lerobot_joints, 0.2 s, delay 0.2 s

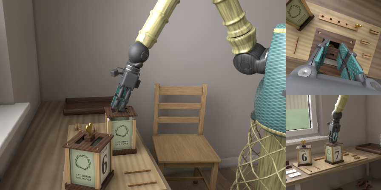R joints 152 16 -22 116 -23 -12 29, 661 -537 964, 29 -20 -94, -57 -82 0, 31. Torso joints 602. Base. Camera 1324 176 1275, -73 -63 -26, -66 75 3
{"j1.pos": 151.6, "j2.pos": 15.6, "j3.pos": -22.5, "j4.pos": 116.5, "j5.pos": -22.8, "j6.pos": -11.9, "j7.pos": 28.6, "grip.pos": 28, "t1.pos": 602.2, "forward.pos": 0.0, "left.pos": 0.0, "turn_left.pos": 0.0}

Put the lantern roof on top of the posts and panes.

{"j1.pos": 149.8, "j2.pos": 15.7, "j3.pos": -22.4, "j4.pos": 116.6, "j5.pos": -22.6, "j6.pos": -10.1, "j7.pos": 28.8, "grip.pos": 21, "t1.pos": 602.2, "forward.pos": -0.1, "left.pos": 0.0, "turn_left.pos": 0.0}
